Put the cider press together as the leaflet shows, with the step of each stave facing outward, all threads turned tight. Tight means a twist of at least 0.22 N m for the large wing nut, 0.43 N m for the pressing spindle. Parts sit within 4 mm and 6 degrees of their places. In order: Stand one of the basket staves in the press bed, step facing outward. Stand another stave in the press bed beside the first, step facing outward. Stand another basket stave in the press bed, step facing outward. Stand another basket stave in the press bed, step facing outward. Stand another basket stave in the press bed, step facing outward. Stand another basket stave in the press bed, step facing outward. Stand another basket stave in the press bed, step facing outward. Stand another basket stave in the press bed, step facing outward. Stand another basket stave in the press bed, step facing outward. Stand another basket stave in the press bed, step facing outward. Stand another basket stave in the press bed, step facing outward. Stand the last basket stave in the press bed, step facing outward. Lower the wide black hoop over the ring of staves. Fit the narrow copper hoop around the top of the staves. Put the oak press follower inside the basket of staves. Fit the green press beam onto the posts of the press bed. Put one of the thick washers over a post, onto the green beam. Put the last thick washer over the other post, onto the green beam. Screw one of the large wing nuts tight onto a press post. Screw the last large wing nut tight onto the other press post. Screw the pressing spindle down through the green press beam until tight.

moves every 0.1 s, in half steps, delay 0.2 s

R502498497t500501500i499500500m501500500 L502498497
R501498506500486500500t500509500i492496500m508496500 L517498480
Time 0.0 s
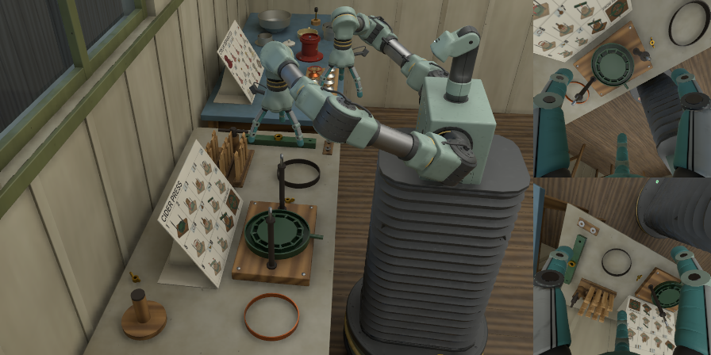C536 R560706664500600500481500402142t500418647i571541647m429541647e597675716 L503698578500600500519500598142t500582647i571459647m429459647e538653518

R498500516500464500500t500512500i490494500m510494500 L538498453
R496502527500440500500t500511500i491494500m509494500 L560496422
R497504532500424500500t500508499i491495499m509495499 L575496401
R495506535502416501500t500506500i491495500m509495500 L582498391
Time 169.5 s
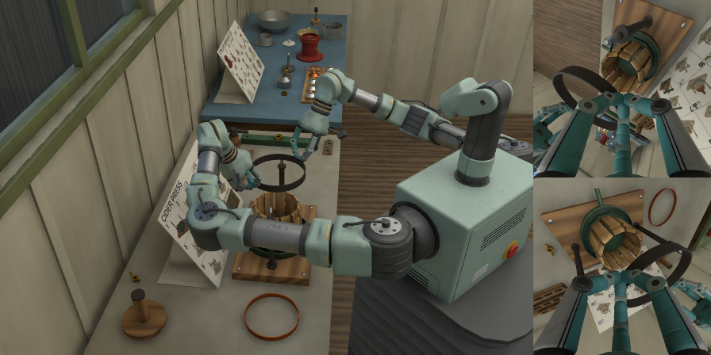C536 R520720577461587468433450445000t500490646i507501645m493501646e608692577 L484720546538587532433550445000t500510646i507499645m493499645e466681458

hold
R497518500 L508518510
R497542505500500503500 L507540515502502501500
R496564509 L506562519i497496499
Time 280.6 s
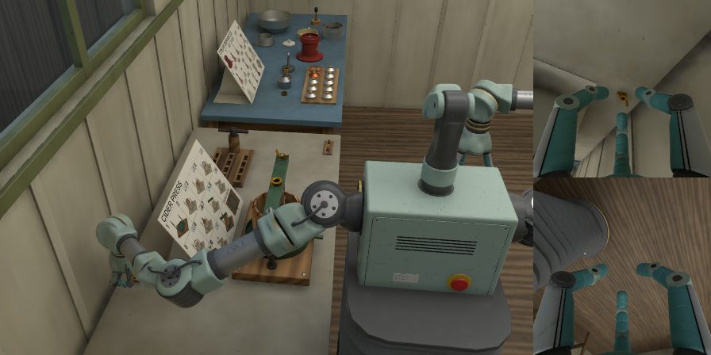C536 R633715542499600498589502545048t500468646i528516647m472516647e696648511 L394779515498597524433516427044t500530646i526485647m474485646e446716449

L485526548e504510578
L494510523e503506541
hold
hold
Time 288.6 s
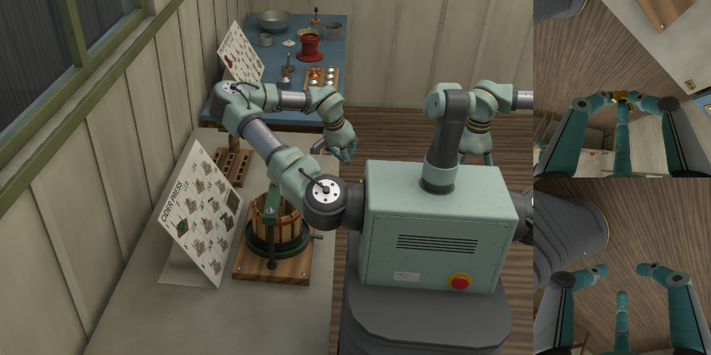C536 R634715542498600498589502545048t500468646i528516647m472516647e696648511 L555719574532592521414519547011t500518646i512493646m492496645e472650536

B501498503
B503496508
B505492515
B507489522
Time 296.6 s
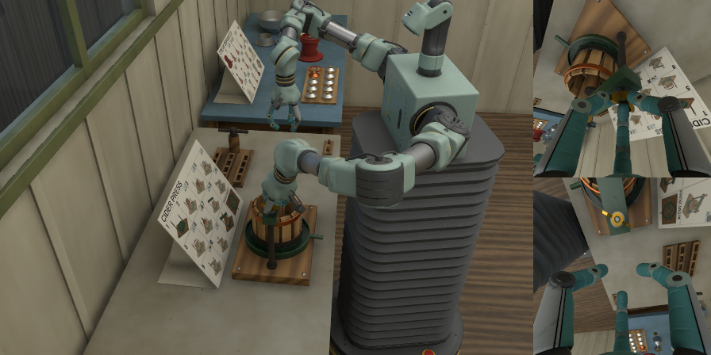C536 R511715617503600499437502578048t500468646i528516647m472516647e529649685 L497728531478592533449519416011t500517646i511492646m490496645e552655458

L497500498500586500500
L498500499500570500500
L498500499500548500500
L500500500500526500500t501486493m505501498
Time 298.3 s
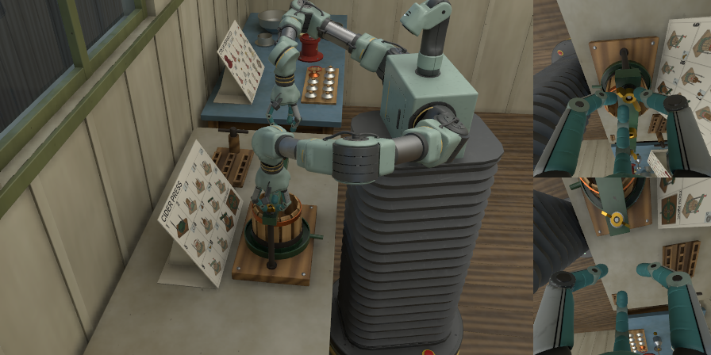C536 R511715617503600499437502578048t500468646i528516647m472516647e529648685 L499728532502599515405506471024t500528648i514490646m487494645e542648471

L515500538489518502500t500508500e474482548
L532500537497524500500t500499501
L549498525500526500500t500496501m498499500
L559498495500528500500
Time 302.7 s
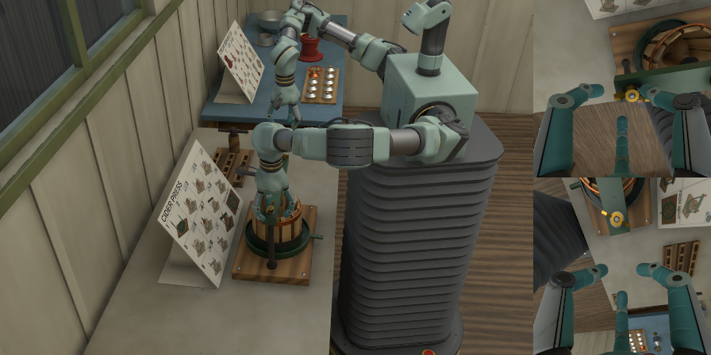C536 R511715618503600499437503578048t500468646i528516647m472516647e529648685 L499730527500600500482500598060t500538647i533481647m467481647e540644476

L482500446t500497500e512520476
L460498462e493522495
L448498483t500495499
L444498510t500495499
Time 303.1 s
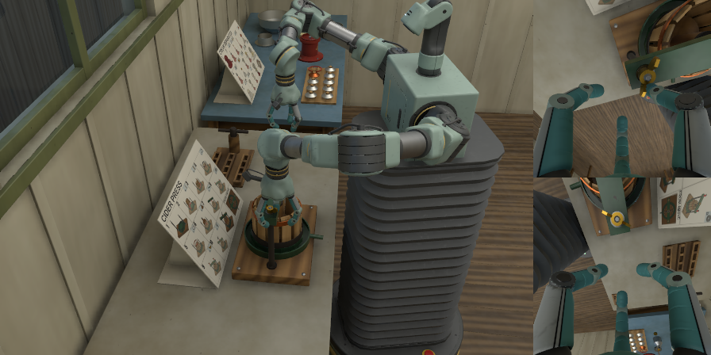C536 R511715618503600499437503578048t500468646i528516647m472516647e529648685 L501730518500600500494500600063t500543647i533481647m467481647e545645469

L455498529
L474498530
Lt500502500
hold
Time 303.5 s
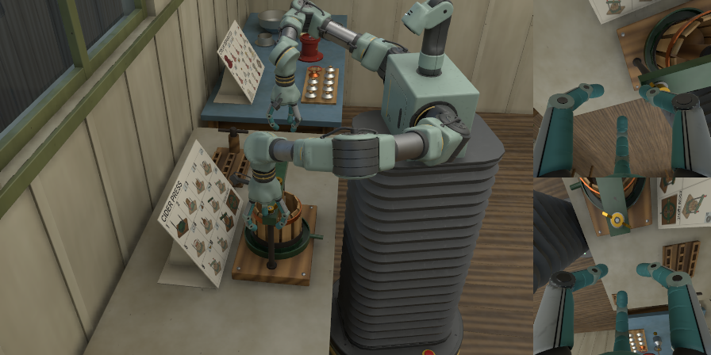C536 R511715617503600499437502578048t500468646i528516647m472516647e529648685 L492730518501600500494500600058t500535646i533481647m467481647e541647473

Lt500503501
Lt500504501
L504498505
L503498517
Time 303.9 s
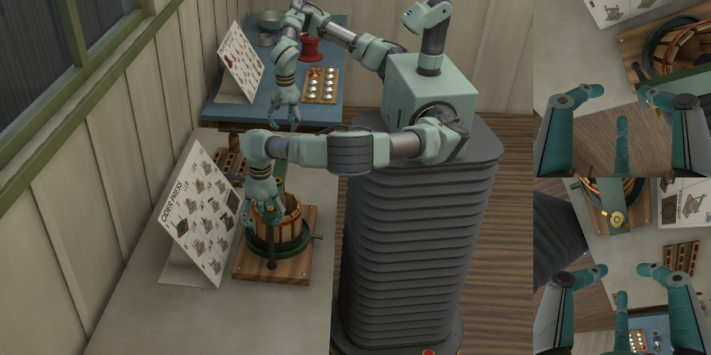C536 R511715617503600499437502578048t500468646i528516647m472516647e529648685 L491730520500600500494500600058t500536646i533481647m467481647e539647474

L505498528t500504501
L510498534
L514498532
L519498528t500506501
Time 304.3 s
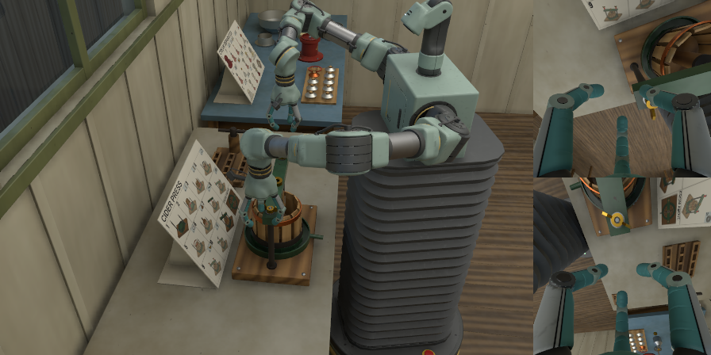C536 R511715617503600499437502578048t500468646i528516647m472516647e529648685 L491730521500600500494500600059t500536646i533481647m467481647e539647475

L523498523t500509501
L525498520t500511501
L528496520t500513501
L531496519t500515502
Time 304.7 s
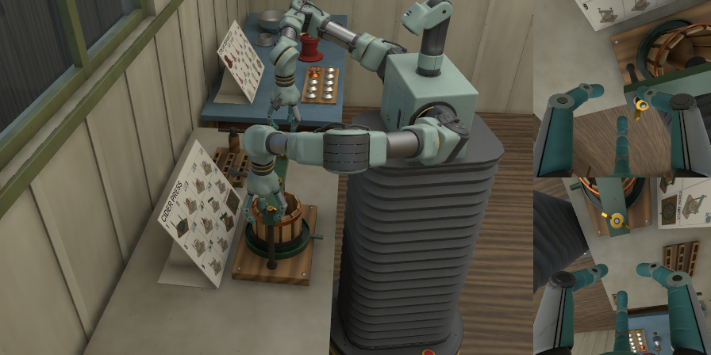C536 R511715617503600499437502578048t500468646i528516647m472516647e529648685 L492730525500600500493500600055t500531646i533481647m467481647e538646477

L532496517t500516502
Lt500517502
Lt500518502
Lt500519502
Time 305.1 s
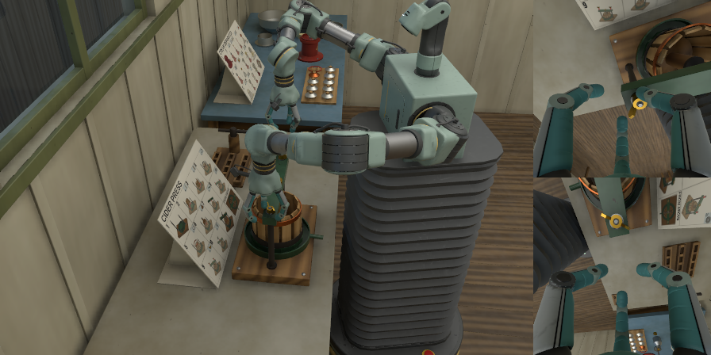C536 R511715617503600499437502578048t500468646i528516647m472516647e529648686 L493730525499600500491500600056t500532645i533481647m467481647e538646476

Lt500520502
Lt500521502
R503500510500502500500t500495500i503502500m496502500 L522496518t500507502i496503500m504502500
R490510532500518500500t500491500i508505500m492505500 L503486510t500498501i495503500
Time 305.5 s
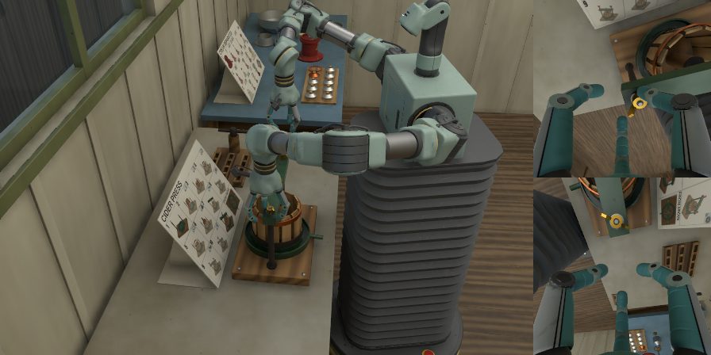C536 R511715617503600499437502578048t500468646i528516647m472516647e529648686 L493730525499600500490500600057t500533646i533481647m467481647e539646476

R470524557500536500500i507504500 L490474503t500496500m504502500
R453536584499554502500t500495500 L490448498t500496499i495503499m505503499
R444542597500562503500 L497426493t500491497i489506496m511506496
R439546604502568501500 L521424473t500499500i500500499m501500500
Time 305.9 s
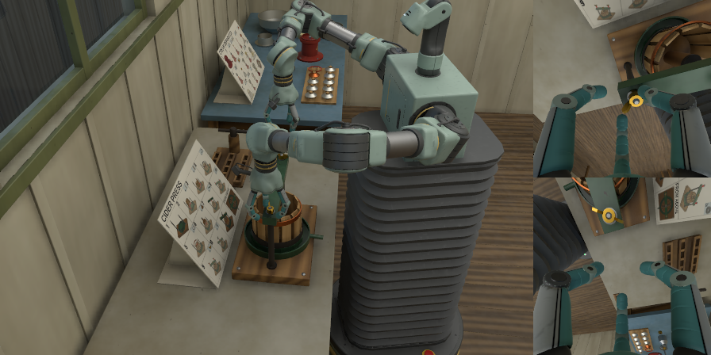C536 R509716621503600499445502583062t500461646i534519647m466519647e530650689 L494729526500600500492500600051t500534647i529484647m471483647e538645477

R439546604502568501500 L546436452500500500500i503498501m497498501
R439546604502570501500 L570460429500498500500m495497502
R440546602502568501500 L582480418
R439546604503568502500 L590494414501496498500
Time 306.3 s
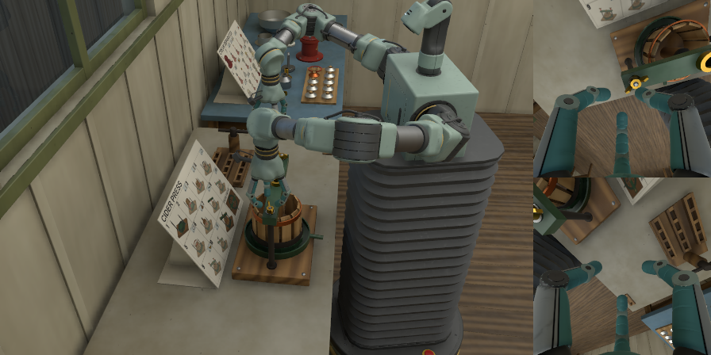C536 R498725639502600498481502598066t500459646i535520647m464521647e536657698 L496717523500600500494500600043t500531646i525485646m475485646e544639473

R441546605503568502500 L589498416e585524421
R441546605502570501500 L581498423498496499500e582530428
R439546604502570501500 L569498434e571536440
R438546605502568501500 L544498458498498499500
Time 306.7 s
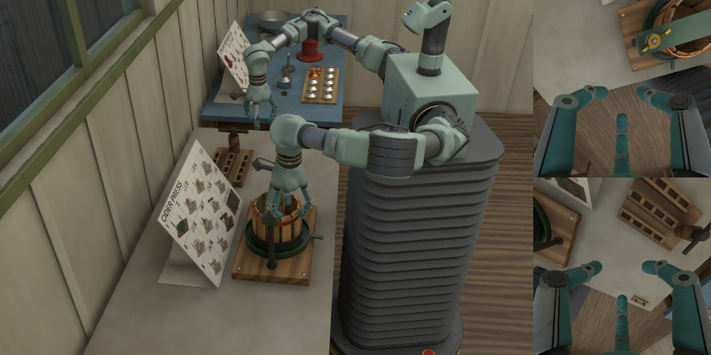C536 R487733657501600499523501597066t500459646i535520647m464521647e540663704 L511715508500600501492499600047t500532647i527484647m473484646e559640459

R438546605503568502500 L524498480
R438546605503568502500
R439546604502568501500
R441546601502568501500 L502498501
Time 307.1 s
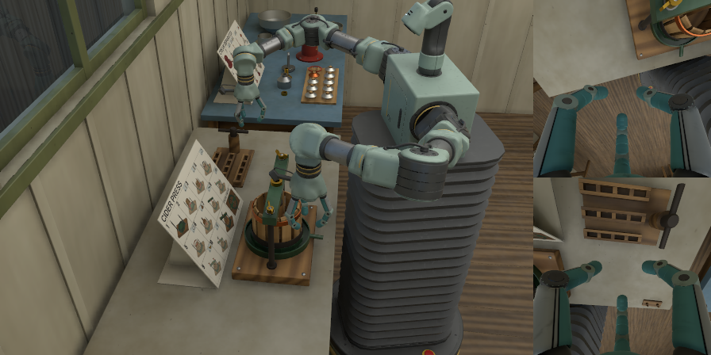C536 R476742676501600499561501579066t500459646i535520647m464521647e540669704 L520715499500600500490500600048t500532647i527484647m473484646e570645451

R443548595502564501500
R457560572502550501500
R471570548502534501500
R487556522
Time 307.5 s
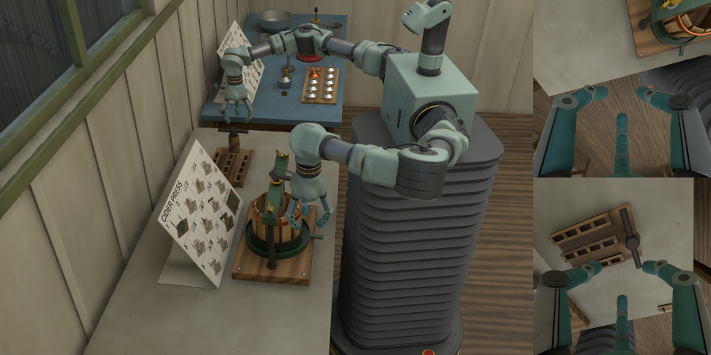C536 R465751695501600499588500548066t500459646i535520647m464521647e534676699 L520715499501600500490500600048t500532647i527484647m473484646e570645451

hold
hold
hold
hold
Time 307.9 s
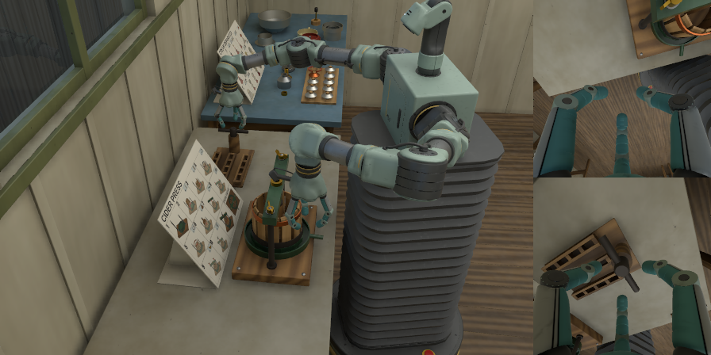C536 R461761701501600500594499534066t500459646i535520647m464521647e529684692 L520715499501600500490500600048t500532647i527484647m473484646e570645451

hold
hold
L501498498
R503496495
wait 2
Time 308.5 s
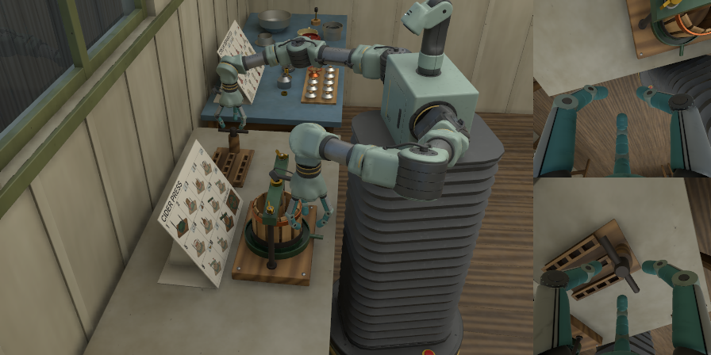C536 R461761701500600500594500534066t500459646i535520647m464521647e529684692 L520715499501600500490500600048t500532647i527484647m473484646e570645451

L501498498
hold
hold
R504518498t500505500i495497500m504497500 L503498500
R504542498
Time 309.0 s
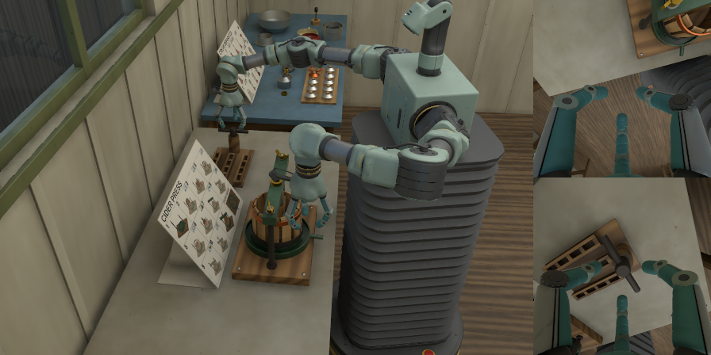C536 R461761701500600500594500534066t500459646i535520647m464521647e529684692 L520715499501600500490500600048t500532647i527484647m473484646e570645451

R505560496500502500500t500505500i495497500m505497500
R502560497t500505500i495497500m505497500
R504540498t500504500i495497500m505498500
R504518498500500503500t500504500i495497500m505498500
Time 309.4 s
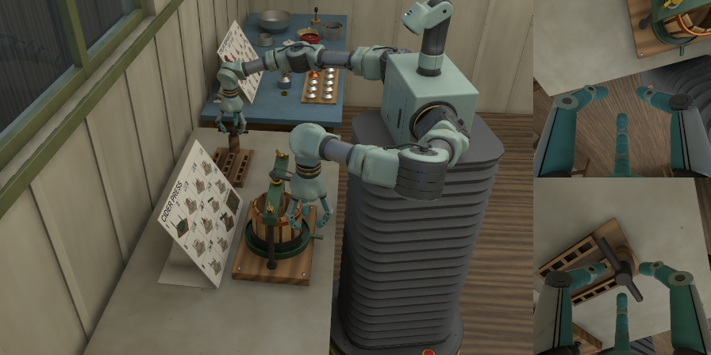C536 R461768700500600500594500533055t500464646i530517647m469518647e528688690 L520715499501600500490500600048t500532647i527484647m473484646e570645451

Rt500504500i495497500m505497500
Rt500504500i495497500m505497500
Rt500504500i495497500m505497500
Rt500504501i495497500m505497500
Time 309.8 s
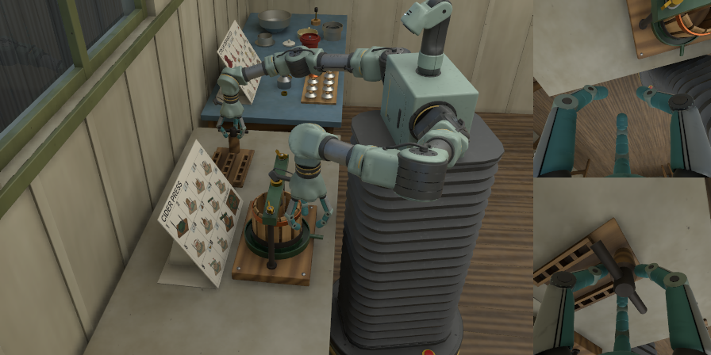C536 R461772700499600500594500533042t500470646i524514647m475515647e528691688 L520715499501600500490500600048t500532647i527484647m473484646e570645451

Rt500504501i495497500m505497500
Rt500505500i499499500m505497500
Rt500506499m505497499
Rt500506500m505497500
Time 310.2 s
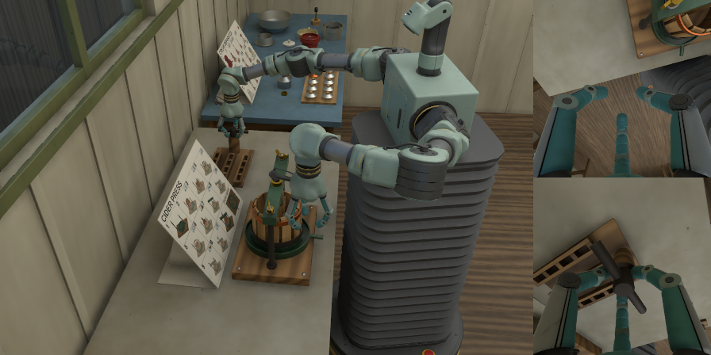C536 R461772701499600500594501533032t500475647i520512648m480511647e528691688 L520715499501600500490500600048t500532647i527484647m473484646e570645451

R504498498t500505500i499500499m504497500
Rt500505500m504498500
Rt500505498i492495497m506497497
Rt500512494i481489491m516491491
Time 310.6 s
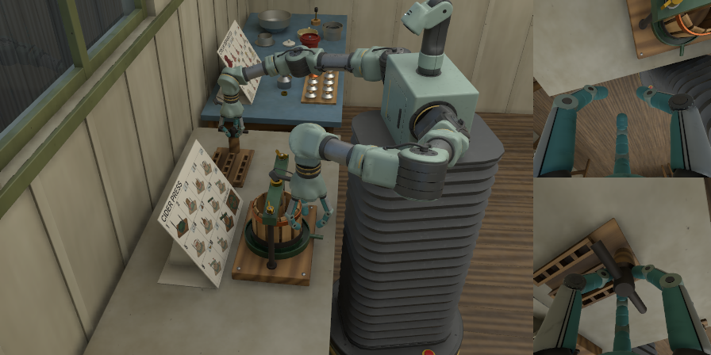C536 R461772700499600500594501533025t500481647i521512647m485509647e528691688 L520715499501600500490500600048t500532647i527484647m473484646e570645451

Rt500516491i476485487m521488486
Ri477486487m520489487
hold
hold
hold
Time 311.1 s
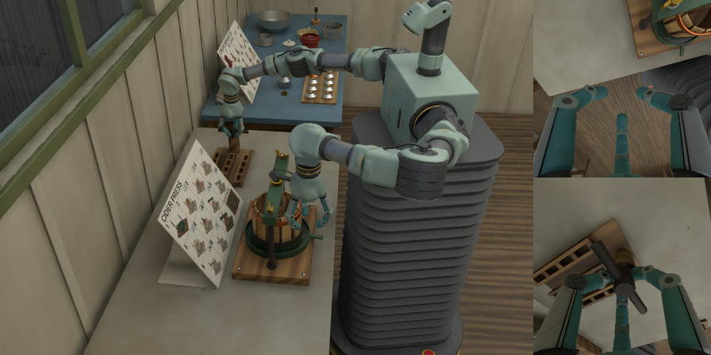C536 R461773700499600500594500533021t500483646i519512647m487508646e528691688 L520715499501600500490500600048t500532647i527484647m473484646e570645451

hold
R506496499
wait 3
R506466499
R506438499
R503408500t500516492i477485487m521490487
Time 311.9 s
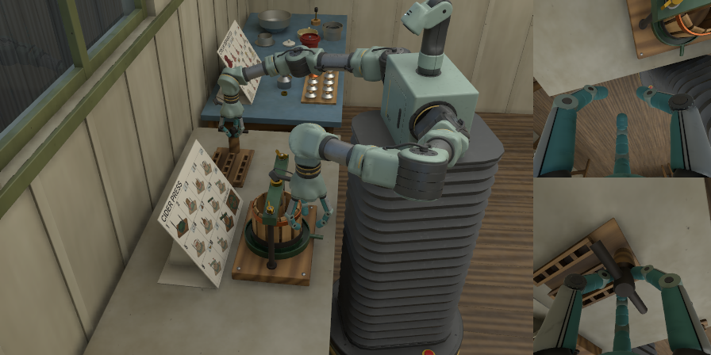C536 R461773700499600500594501533021t500482646i519511647m487508646e528691688 L520715499501600500490500600048t500532647i527484647m473484646e570645451

R506398499t500519490i474484484m523488484
R504394498t500521488i472482481m526487482
R505394493t500522488i470482480m526486481
R508390479501504498500
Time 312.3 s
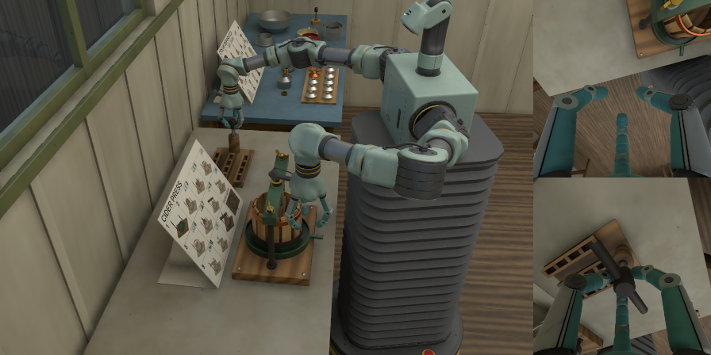C536 R461761701499600500594501533021t500483646i520511647m487508646e530683693 L520715499501600500490500600048t500532647i527484647m473484646e570645451

R514388459500508500500
R523398428500516500500
R532416405500522500500
R538434387500526497500
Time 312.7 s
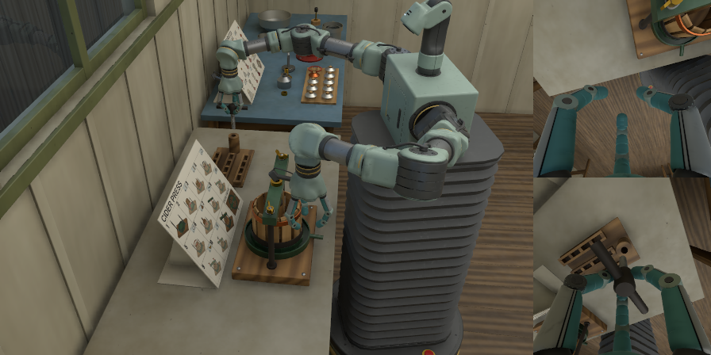C536 R462742698499600500595501531020t500483646i520511647m487508646e533672697 L519715499501600500490500600048t500532647i527484647m473484646e570645451

R539442383500526500500
R538446380500526500500
R536446379500526500500
R538446380498528499500
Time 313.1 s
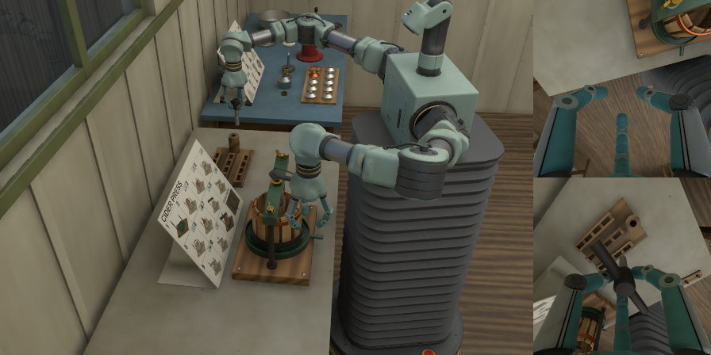C536 R468730680499600501598500517020t500483646i520511647m487508646e536665699 L520715499501600500490500600048t500532647i527484647m473484646e570645451

R537444382498528499500
R537446382498528499500
R538444380498526499500
R538446380500526500500
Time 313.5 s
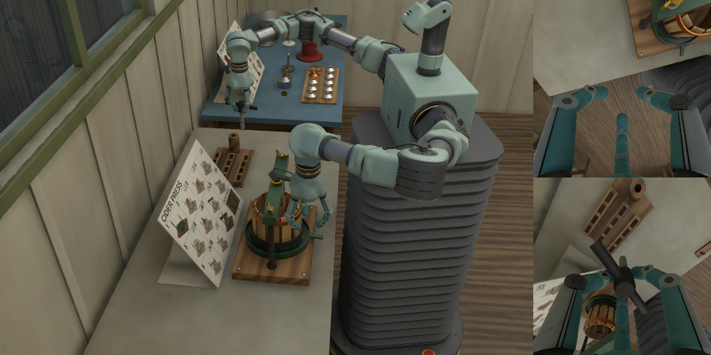C536 R474722659499600501600501501020t500483646i520511647m487508646e534660697 L519715499501600500490500600048t500532647i527484647m473484646e570645451

R537446382500526500500e464468440
R537446382500528500500m526487482e464468436
R539446383498528499500e464470430
R540450381498528499500e463474425
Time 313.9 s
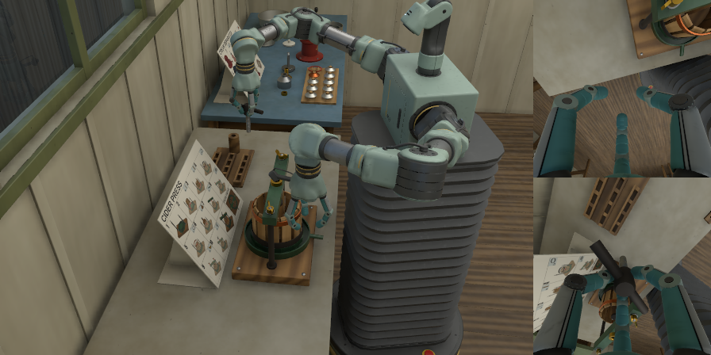C536 R480713638499600501599501485020t500483646i520511647m487508646e529656689 L520715499501600500490500600048t500532647i527484647m473484646e570645451

R538454380498526499500
R539464378500526500500
R540472377500528500500
R541482375500528500500
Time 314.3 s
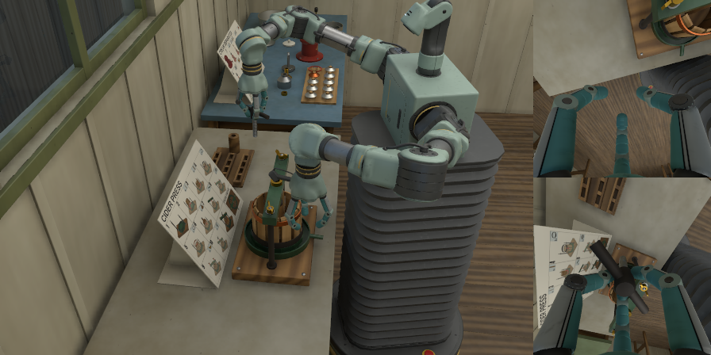C536 R486704617500600500595500468020t500483646i520511647m488508646e523650677 L520715499501600500490500600048t500532647i527484647m473484646e570645451

R540490374500528500500
R539494376500526500500
R539494376498526499500
R540498377497526500500
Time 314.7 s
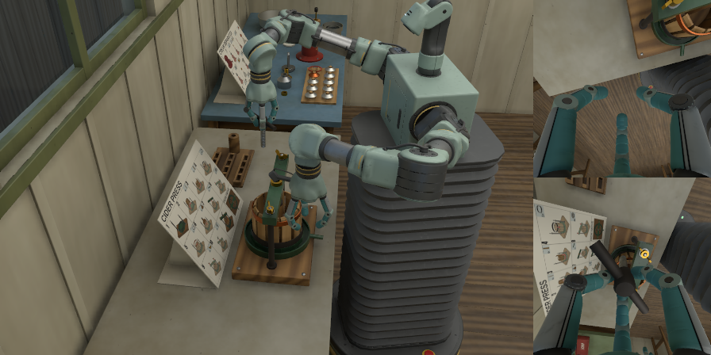C536 R492701594500600501588501453020t500483646i520511647m488508646e517649660 L520715499501600500490500600048t500532647i527484647m473484646e570645451

R539504383497526500500
R532522410499520502500
R523538440500514500500
R512534472
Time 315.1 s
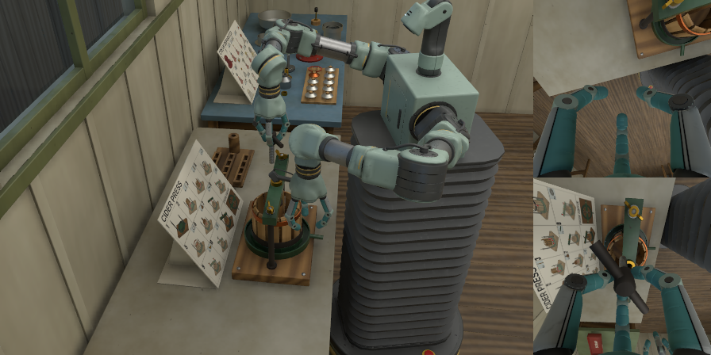C536 R499702572500600501580500439020t500483646i520511647m488508646e513650640 L520715499501600500490500600048t500532647i527484647m473484646e570645451

hold
R503500502
hold
hold
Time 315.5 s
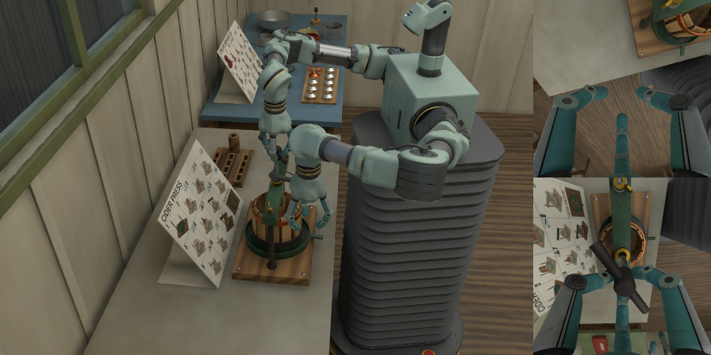C536 R501708564500600501576501435020t500483646i520511647m488508646e512654633 L519715499501600500490500600048t500532647i527484647m473484646e569644451

hold
hold
hold
Rt501521488i470481479m526487482
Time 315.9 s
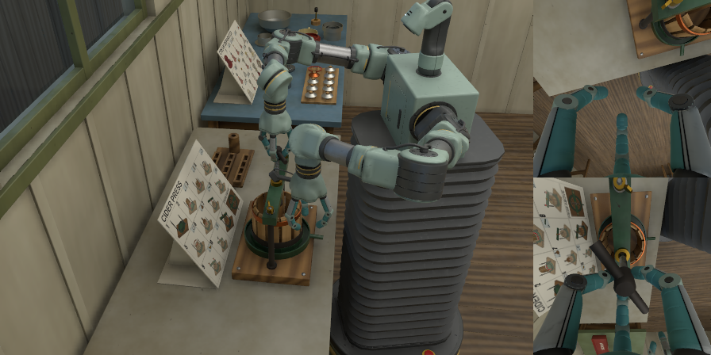C536 R501708564500600501576501435020t500483646i520511647m488508646e512654633 L520715499501600500490500600048t500532647i527484647m473484646e570645451

R501496506
R501496508
hold
hold
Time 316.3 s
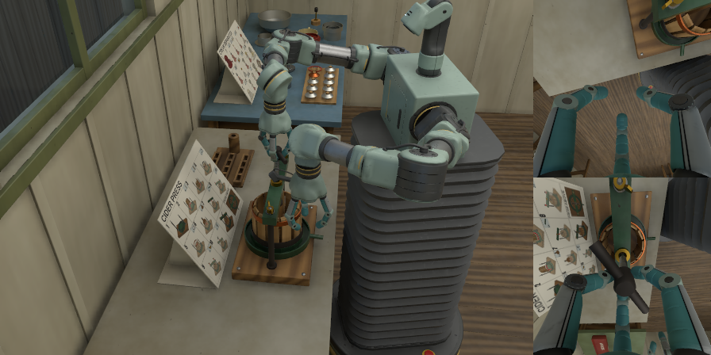C536 R501708564500600501576500435020t500483646i520511647m488508645e512654633 L520715499501600500490500600048t500532647i527484647m473484646e570645451

hold
R502500501501500498500
R500506500505500496500
R500512500
R500514500504500498500
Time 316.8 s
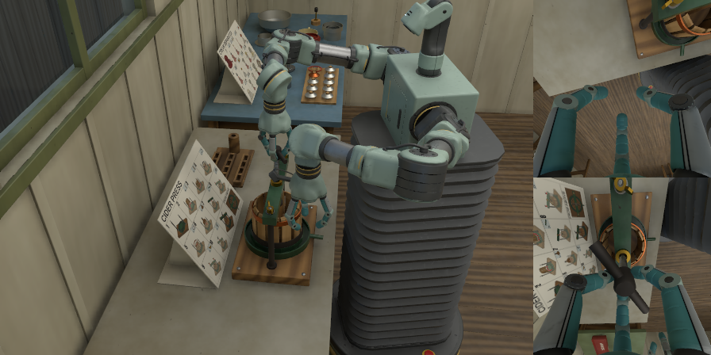C536 R501708565500600501576500435020t500483646i520511647m488508645e512654634 L520715499501600500490500600048t500532647i527484647m473484646e570645451

R502514501
R503518502t501521488i470482480m525487483
R503530502
R502544504
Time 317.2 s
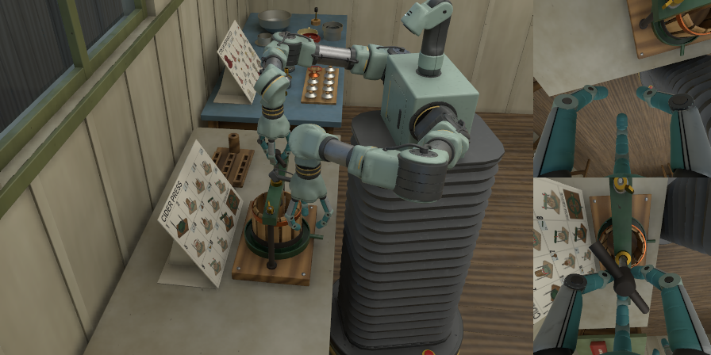C536 R501711564502600503576501435020t500483646i520511647m488508645e512655632 L520715499501600500490500600048t500532647i527484647m473484646e570645451

R500546503
R502540504t501521488i469482479
R503530502t501521488
R503520502500500500500t501521488
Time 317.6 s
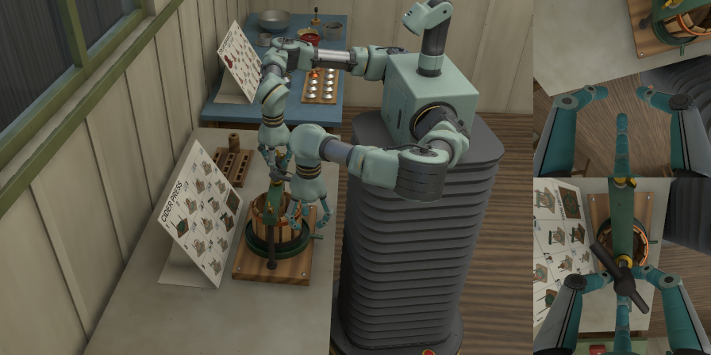C536 R501719564502600503576501435020t500483646i520511647m488508646e511660632 L520715499501600500490500600048t500532647i527484647m473484646e570645451

R503510502t501521488
R502502504500508500500t501521488m525487483
R503498507500542500500t501521488
R501498508500582500500t501521488
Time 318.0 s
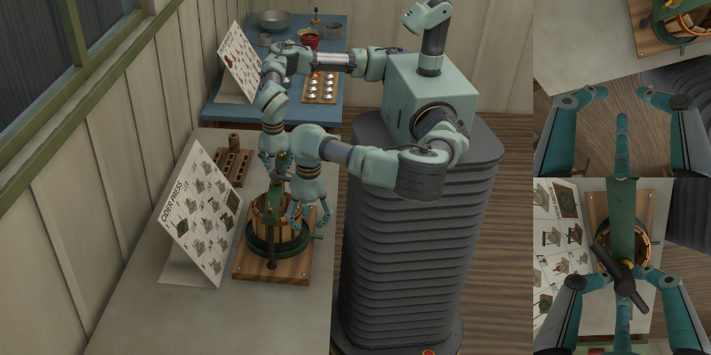C536 R501723564502600503576501435020t500483646i520511647m488508646e510664632 L520715499501600500490500600048t500532647i527484647m473484646e570645451

R501498508500610500500t501521488e497538505
R503500510500620500500t501521488
R504500508500610500500t501520488
R505498506501592498500t501520488
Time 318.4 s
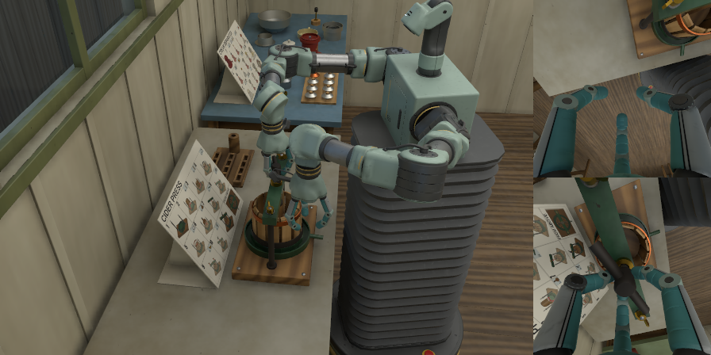C536 R500723564503600502545501411020t500483646i520511647m488508646e510667633 L520715499501600500490500600048t500532647i527484647m473484646e569645451

R505498506501562498500t501520489
R505498503500536500500t501520489m524487483
R505498503500516500500t502520489
Rt502520489
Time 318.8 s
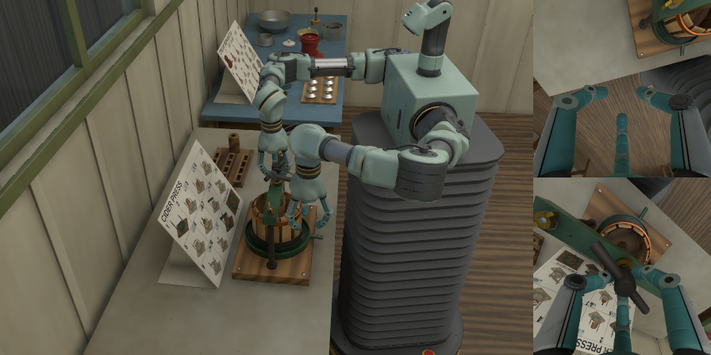C536 R500724565504600500488501401020t500483645i520512647m488508646e510672634 L520715499501600500490500600048t500532647i527484647m473484646e570645451

Rt502520489i469482479
Rt502520489
Rt502520489m524487484
Rt502520489
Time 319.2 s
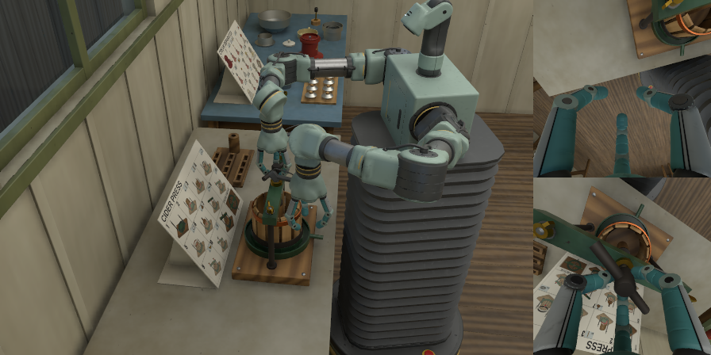C536 R500724565504600500481501402020t500483645i520512647m487508646e510673635 L520715499501600500490500600048t500532647i527484647m473484646e570645451

Rt502520489
R504500501t501515492i476486486m519490489
R503498492497500500500t500505498i491495497m507496497
R503496482495500504500t500499500i501500500m499500500
R503494475492500504500t500499500i502502500m498502500
R502490472491498506500t500499499i503503500m498503500
R502490470489498505500t500501498i504503500m497503500
R502488470489498505500t500495498i510506500m486509500
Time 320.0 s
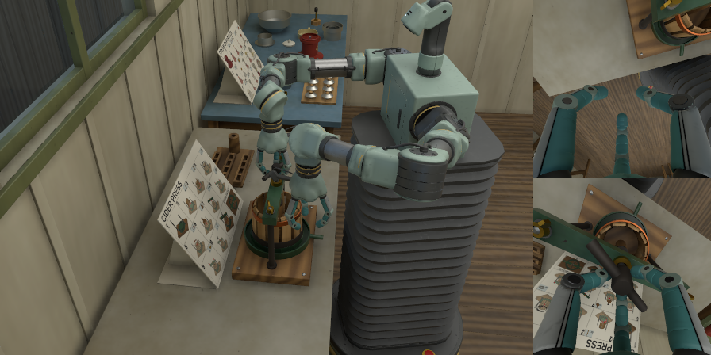C536 R500723564503600498480498402026t500477647i520511647m486508646e510673634 L520715499501600500490500600048t500532647i527484647m473484646e570645451

R503486468489498505500t500488497i515509500m477516499
R503484468489498505500t500481497i520512500m469521498
R505482469489498505500t500476496i523513500m465523495
R510482473491500506500t500471495i524514499m463523492
